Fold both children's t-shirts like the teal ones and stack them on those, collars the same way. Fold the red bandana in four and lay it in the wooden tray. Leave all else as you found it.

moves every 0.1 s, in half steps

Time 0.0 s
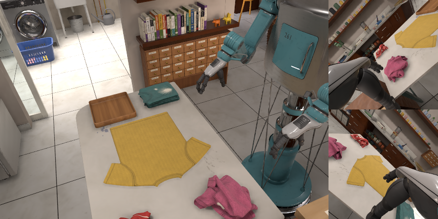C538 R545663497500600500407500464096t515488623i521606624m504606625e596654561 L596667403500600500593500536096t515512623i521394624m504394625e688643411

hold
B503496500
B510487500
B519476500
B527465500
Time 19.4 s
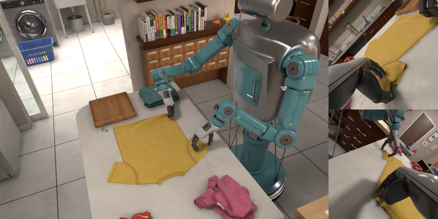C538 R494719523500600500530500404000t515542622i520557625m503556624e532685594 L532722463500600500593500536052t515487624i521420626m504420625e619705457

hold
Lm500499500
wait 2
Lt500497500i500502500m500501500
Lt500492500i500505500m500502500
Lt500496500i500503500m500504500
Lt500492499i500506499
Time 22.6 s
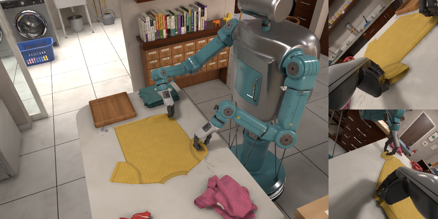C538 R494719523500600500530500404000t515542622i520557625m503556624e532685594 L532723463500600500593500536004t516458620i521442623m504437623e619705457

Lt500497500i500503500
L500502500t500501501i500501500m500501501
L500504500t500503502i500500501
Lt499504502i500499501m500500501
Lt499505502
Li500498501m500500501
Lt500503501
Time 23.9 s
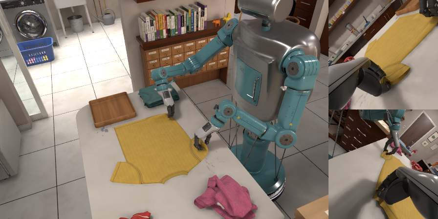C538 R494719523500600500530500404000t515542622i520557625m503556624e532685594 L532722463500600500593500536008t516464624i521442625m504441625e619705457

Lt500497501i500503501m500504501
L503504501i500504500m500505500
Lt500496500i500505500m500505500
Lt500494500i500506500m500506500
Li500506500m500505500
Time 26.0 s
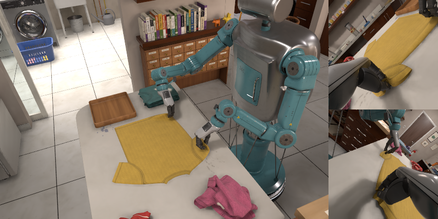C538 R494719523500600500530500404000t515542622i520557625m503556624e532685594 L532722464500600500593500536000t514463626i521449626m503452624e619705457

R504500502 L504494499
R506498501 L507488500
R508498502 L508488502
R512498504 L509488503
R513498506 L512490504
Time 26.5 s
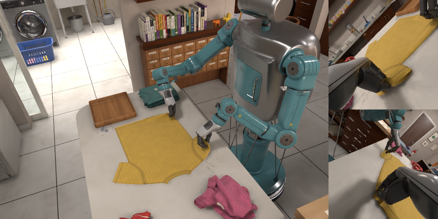C538 R496719523500600500530500405000t515542622i520557625m503556624e533686596 L534720464500600500593500536000t514463626i521449626m503452624e619705457

R516498506 L515492505
R516498506 L516494506
R519498507 L517496508
R520500509 L520496509
R523500509 L522496507
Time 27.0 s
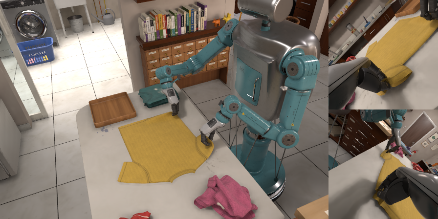C538 R501718525500600500530500404000t515542622i520557625m503556624e535687599 L538718466500600500593500536000t514463626i521449626m503452624e622706457

R525498510 L522496507
R527498511 L524498508
R529498512 L527498509
R529498512 L527498509
R529500512 L527500511
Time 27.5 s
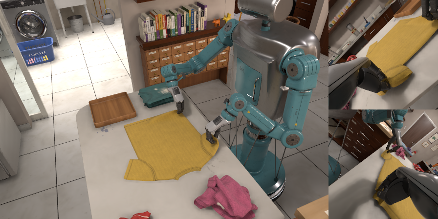C538 R508717528500600500530500404000t515542622i520557625m503556624e538690604 L545717468500600500593500536000t514463626i521449626m503452624e627706458

R529500512 L527500511
R528498510 L525500510
R524498511 L522498507
R517500508 L516500506
R513502506 L512500504
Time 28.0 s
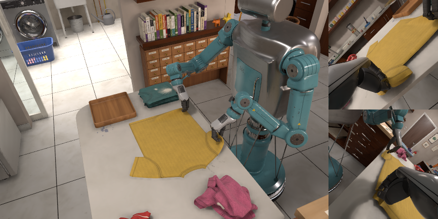C538 R514717531500600500530500404000t515542622i520557625m503556624e542691608 L551717470500600500593500536000t514463626i521449626m503452624e633707459

hold
hold
hold
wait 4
R500498500 L498498501
R497496499 L497494499
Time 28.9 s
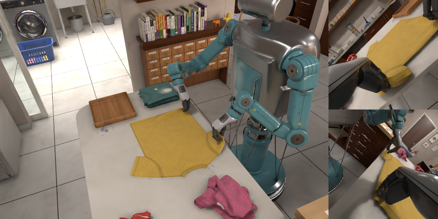C538 R515717531500600500530500405000t515542622i520557625m503556624e542691609 L551717471500600500593500536000t514463626i521449626m503452624e633707459

R497494499 L494490499
R496494498501500497500 L492486495
R494494499 L490482495
R493492497 L488480496
R492490495501500497500 L483478497
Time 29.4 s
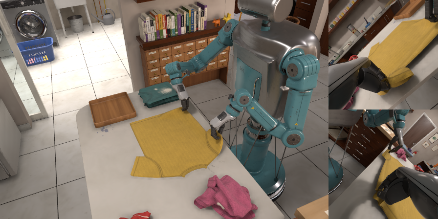C538 R514715531501600500530500404000t515542622i520557625m503556624e541690608 L549712470500600500593500536000t514463626i521449626m503452624e628707459

R490490495 L481478493
R485490495502500496500 L477476491
R485490495501500494500 L473474489
R482488495501500494500 L469474489
R482490495501500494500 L468476487
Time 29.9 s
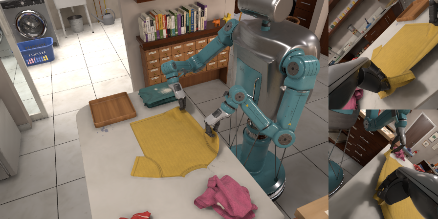C538 R510712529506600501530500404000t515542622i520557625m503556624e537688604 L542706467500600500593500536000t514463626i521449626m503452624e618705458

R481492493503500493500 L466480489
R481494493503500493500 L465482487
R478494493501500494500 L462486486e465486490
R478494493501500494500 L462490486e467482476
R477496491503500493500 L462494486e472480468
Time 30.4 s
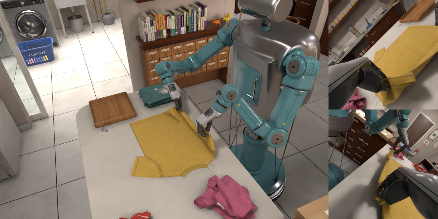C538 R505711527512599503530500405000t515542622i520557625m503556624e533685599 L533702463500600500593500536000t514463626i521449626m503452624e608702455

R477498491503500493500 L461496485e473482477
R478500493503502493500 L461498485
R478502493503502493500 L461502485
R477504494503500493500 L461506485
R478504493501500494500 L461508485
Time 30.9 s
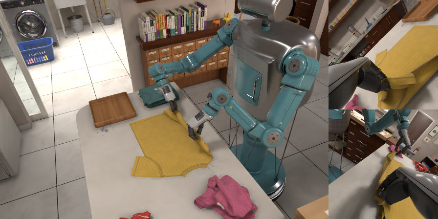C538 R499711525518598506529500404000t515542622i520557625m503556624e529682593 L522703459501600500593499536000t514463626i521449626m503452624e601698452

R478504493501500494500 L462512486
R478508493501500494500 L464516488
R480508491501500494500 L466520489
R481510493503500493500 L468522487
R482510495 L471524488
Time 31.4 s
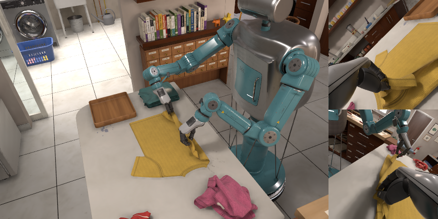C538 R494713523524597507529500404000t515542622i520557625m503556624e526678587 L513708456501600500593499536000t514463626i521449626m503452624e598696452

R484510494502500496500 L472526490e494492487
R487510494 L476526492e495488477
R488510496501500497500 L480524491e498490482
R492510498501500497500 L484522494
R492508498 L487520494
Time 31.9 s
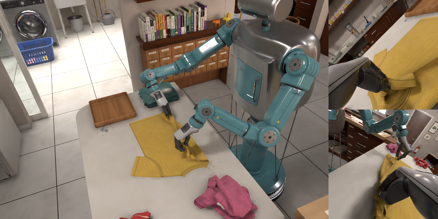C538 R491716522527596508530500404000t515542622i520557625m503556624e524674583 L508714454500600500593500536000t514463626i521449626m503452624e596694449

R493508497502500499500 L491518497
R496506498 L492514498
R497506499 L493512497
R497504499 L496508498
R497502499499500498500 L497504499
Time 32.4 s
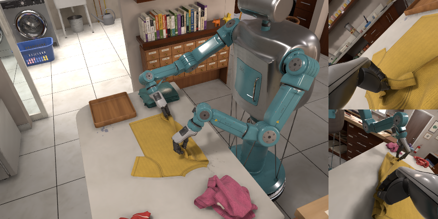C538 R490717522528596509530500404000t515542622i520557625m503556624e524673581 L506717453500600500593500536000t514463626i521449626m503452624e596694450

hold
hold
R500500500
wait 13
R503496501
R506492501501500502500
R509490503499500503500
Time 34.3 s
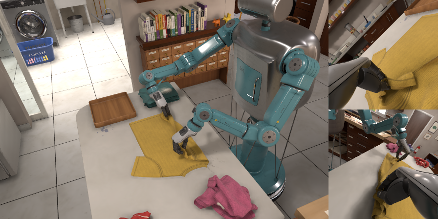C538 R491716522528596509530500404000t515542622i520557625m503556624e524673581 L506717453500600500593500536000t514463626i521449626m503452624e596694450

R513488506499500503500
R522484507499500506500
R527482509498500508500
R532486513497500509500
R535490513497500509500
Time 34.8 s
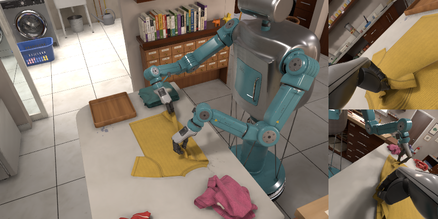C538 R496713524521597507529500404000t515542622i520557625m503556624e527679589 L506717453500600500593500536000t514463626i521449626m503452624e596694450

R538494514498500511500
R540498514496500512500
R541504516496500512500
R540510514497500509500
R539516513497500509500
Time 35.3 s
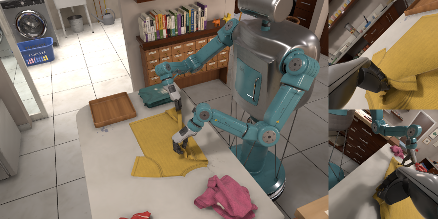C538 R506713528511599504529500404000t515542622i520557625m503556624e534686600 L506717453500600500593500536000t514463626i521449626m503452624e596694450

R538520514498500511500
R533522514497500509500
R529524512498500508500
R523522509497500507500
R516520506499500506500t503523489
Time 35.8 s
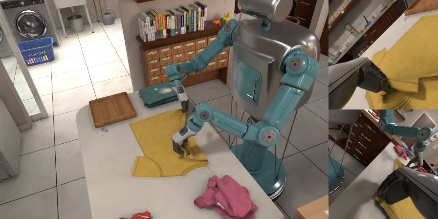C538 R514718531502600501529500404000t515542622i520557625m503556624e541691608 L506717453500600500593500536000t514463626i521449626m503452624e596694450

R510516505
R507512503i500482492
Rm501492496
R503502501
hold
hold
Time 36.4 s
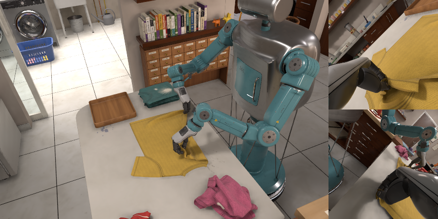C538 R516721531501600501529501404000t516542622i520557625m504556624e543692609 L506717453500600500593500536000t514463626i521449626m503452624e596694450

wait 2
R499500503498500501500t503521491i500484493m501493497
R499502506t501509497i500491497m501498499
R497502507t500495501i501501500m500504501
Rt499492502i501503501m500504501
R498500504t499486502i501508501m500509501
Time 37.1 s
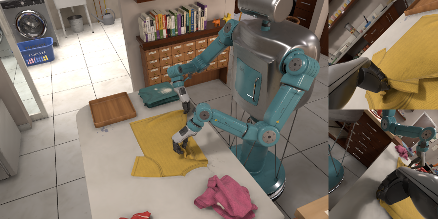C538 R515721532500600500529500404006t516538623i521559625m504560625e544692610 L506717453500600500593500536000t514463626i521449626m503452624e596694450

R499500506t499491501i500505500m500504500
R499500506t500492500i500507500m500507500
R498500504t500499500i500501500m500500499
R498502504t500495500i500505500m500505500
R498502504t500498500i500502500m500502500
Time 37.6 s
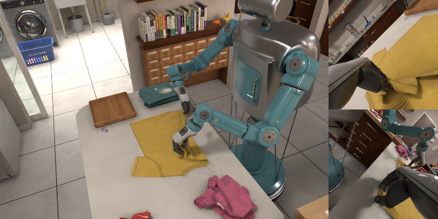C538 R515721533500600500529500404024t515528624i521566626m504567625e544692611 L506717453500600500593500536000t514463626i521449626m503452624e596694450

R498500504t500494500i500506500m500506500
R498500504t500498500i500502500m500501500
R498502504t500493500i500506500m500506500
R498502504t500498500i500501500m500501500
R499500506t500493500i500506500m500506500
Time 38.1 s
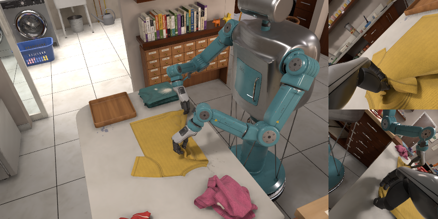C538 R514722534500600500529500404037t515521624i521573626m504573625e544692612 L506717453500600500593500536000t514463626i521449626m503452624e596694450

R499500506
Rm500504500
hold
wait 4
R500498500
R500496500
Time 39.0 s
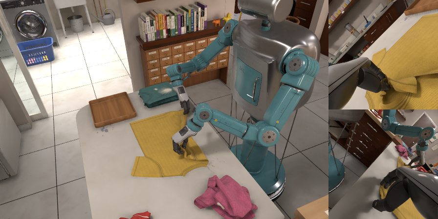C538 R514722535500600500529500404046t515516624i521577626m504578625e544691613 L506717453500600500593500536000t514463626i521449626m503452624e596694450

R500494500500502500500
R499490498500504500500
R500488500500506500500
R500486500500506500500
R500486500500508500500
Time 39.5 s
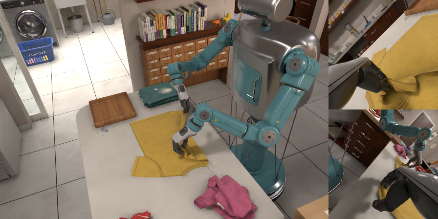C538 R514719535500600500525500403046t515516624i521577626m504578625e544691613 L506717453500600500593500536000t514463626i521449626m503452624e596694450

R499484498500508500500
R502484499500510500500
R500484500501512502500
R500488500500514500500
R500490500500516500500
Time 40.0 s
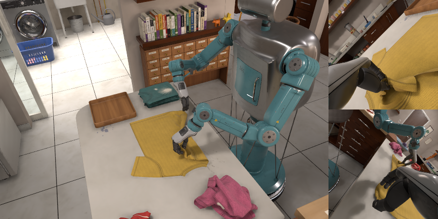C538 R514715535500600500516500401046t515516624i521577626m504578625e544691614 L506717453500600500593500536000t514463626i521449626m503452624e596694450

R502494499500518500500
R502496499500518500500
R500498500500518500500
R500498500500520500500
R501498502500522500500
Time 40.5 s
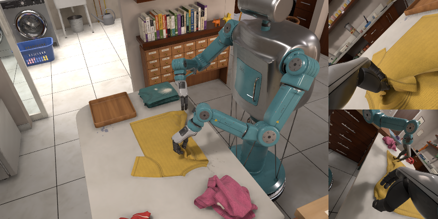C538 R514714535500600500499500400046t515516624i521577626m504578625e546692615 L506717453500600500593500536000t514463626i521449626m503452624e596694450

R501498502500524500500e516512499
R501498502500526500500
R501498502500526500500
R501498502500528500500
R501500502500530500500
